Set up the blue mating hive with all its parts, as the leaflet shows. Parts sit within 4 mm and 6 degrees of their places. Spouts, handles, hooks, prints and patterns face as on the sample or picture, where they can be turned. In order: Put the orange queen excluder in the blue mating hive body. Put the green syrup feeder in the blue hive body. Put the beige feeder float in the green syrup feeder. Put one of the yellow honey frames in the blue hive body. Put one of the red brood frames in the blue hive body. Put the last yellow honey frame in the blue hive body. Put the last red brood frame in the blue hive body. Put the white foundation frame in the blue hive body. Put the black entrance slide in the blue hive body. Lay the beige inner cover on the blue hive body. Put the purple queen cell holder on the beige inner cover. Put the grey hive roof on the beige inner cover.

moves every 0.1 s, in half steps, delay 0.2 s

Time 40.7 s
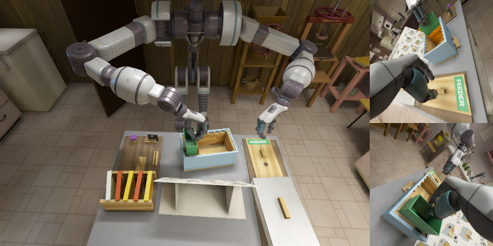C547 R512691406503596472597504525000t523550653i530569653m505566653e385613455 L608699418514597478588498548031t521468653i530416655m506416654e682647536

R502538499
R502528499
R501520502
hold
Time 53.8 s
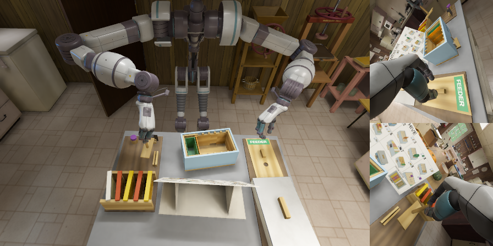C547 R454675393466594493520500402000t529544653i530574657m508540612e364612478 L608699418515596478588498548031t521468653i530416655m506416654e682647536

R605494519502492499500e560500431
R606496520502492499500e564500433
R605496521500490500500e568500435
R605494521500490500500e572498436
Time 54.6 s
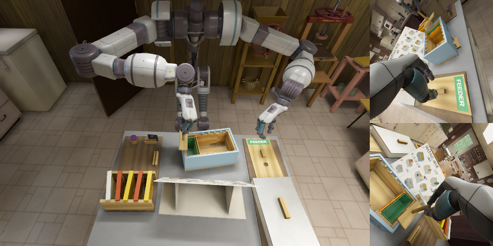C547 R498673402467594489532500405000t529544653i530574657m508540612e391612451 L608699418515596478588498548031t521468653i530416655m506416654e682647536

R517522504
R501516502
hold
R499502498
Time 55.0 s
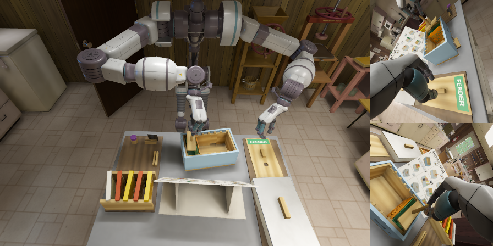C547 R506678404467594488534500406000t529544653i530574657m508540612e400615445 L608699418515597478588498548031t521468653i530416655m506416654e682647536

R502500499500498500500
hold
hold
hold
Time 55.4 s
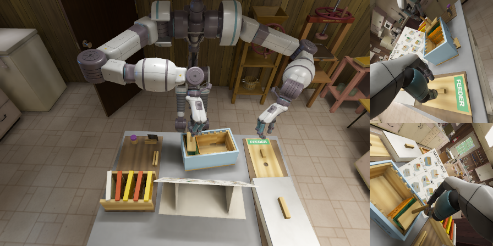C547 R507678404467594488535500406000t529544653i530574657m508540612e400615445 L608699418514597478588498548031t521468653i530416655m506416654e682647536

R501502502497498500500
R503504503493494501500
R505506506486486502500
R506508508483482504500
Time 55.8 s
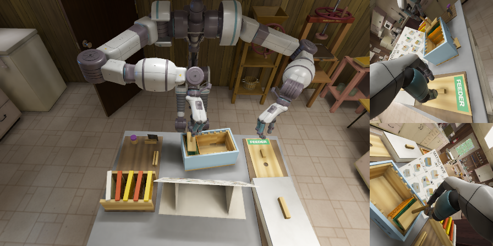C547 R507678404468594486536499407000t529544653i530574657m508540612e400615445 L608699418514597478588498548031t521468653i530416655m506416654e682647536

R508518509485486507500
R511522507489490512500
R510528502495496512500e524504485
R508526501e519504489
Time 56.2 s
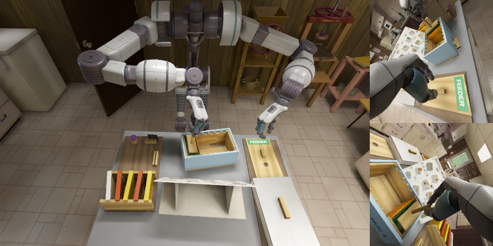C547 R508681405465589472546490412000t529544653i530574657m508540612e401618445 L608699418515596478588498548031t521468653i530416655m506416654e682647536

R506522500
R504516502
R503512500
R500512500500498497500
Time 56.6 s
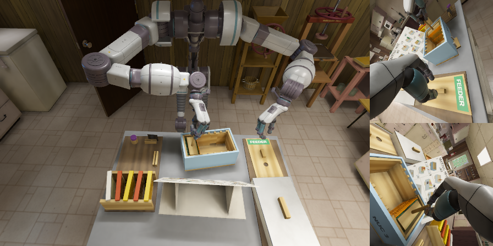C547 R510686405462588471547491412000t529544653i530574657m508540612e404619443 L608699418514597478588498548031t521468653i530416655m506416654e682647536

R499510498
R497506500
hold
hold
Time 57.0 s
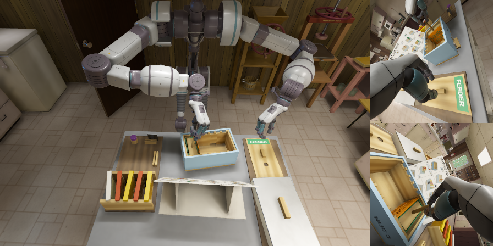C547 R510688405464589471547491412000t529544653i530574657m508540612e403621444 L608699418514597478588498548031t521468653i530416655m506416654e682647536

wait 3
R496508498500500497500
R490516498501500492500
R482528497501500483500
R479538497502500480500e452526536
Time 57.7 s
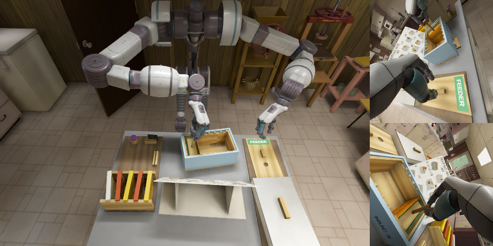C547 R509689405465589471547490412000t529544653i530574657m508540612e401622445 L608699418514597478588498548031t521468653i530416655m506416654e682647536

R483554499501500486500e469532526
R493562498499500493500e489534515
R499558498
R502540499
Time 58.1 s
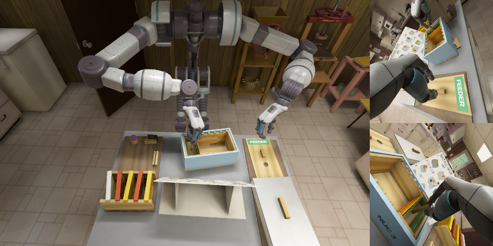C547 R506699405475593472546486412000t529544653i530574657m508540612e394629450 L608699418515596478588498548031t521468653i530416655m506416654e682647536

R500532503
R497520503
R498510501
R500504500
